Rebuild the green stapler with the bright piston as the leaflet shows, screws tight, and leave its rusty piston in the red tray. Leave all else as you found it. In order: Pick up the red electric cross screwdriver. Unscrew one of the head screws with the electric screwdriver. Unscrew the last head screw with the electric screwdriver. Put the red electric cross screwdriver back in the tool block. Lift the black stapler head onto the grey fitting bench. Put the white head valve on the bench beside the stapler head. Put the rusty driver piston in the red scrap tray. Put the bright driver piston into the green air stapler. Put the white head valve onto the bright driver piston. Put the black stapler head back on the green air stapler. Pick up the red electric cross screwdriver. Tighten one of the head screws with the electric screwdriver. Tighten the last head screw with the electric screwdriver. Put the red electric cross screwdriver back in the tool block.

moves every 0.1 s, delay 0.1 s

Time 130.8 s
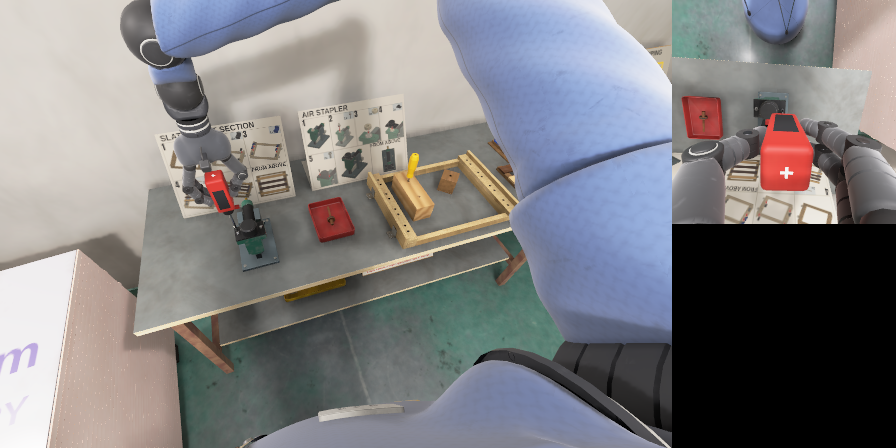C552 R433634379498600499404497471036t500471676i515528678m485529678e537513380 E483551

hold
R500505498
hold
hold
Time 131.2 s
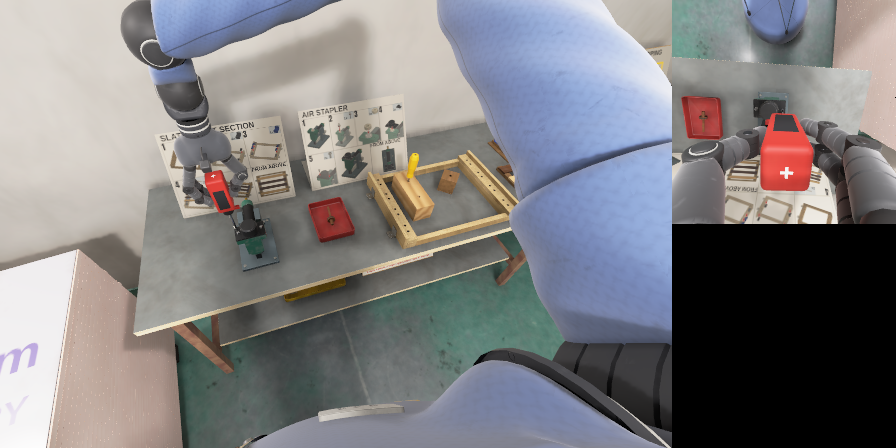C552 R433634379498600499404497471036t500471676i515528678m485529678e537513380 E483551

R500505498
hold
R500505498
hold
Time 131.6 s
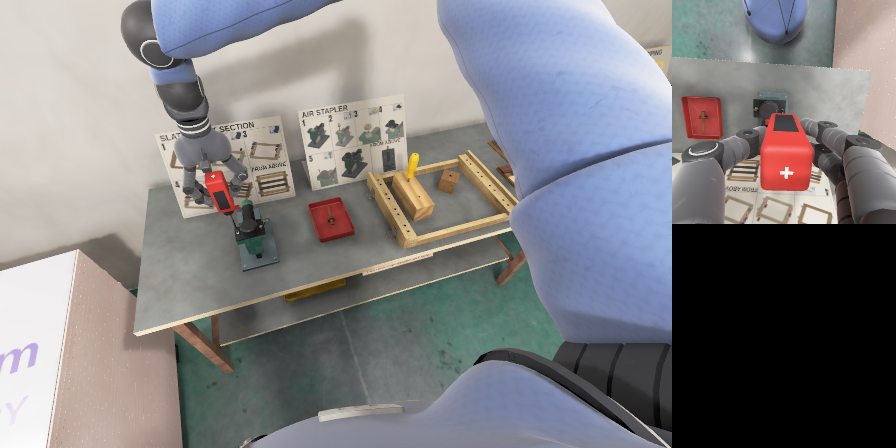C552 R433634379498600499404497471036t500471676i515528678m485529678e537513380 E483551

R500506498
hold
hold
hold
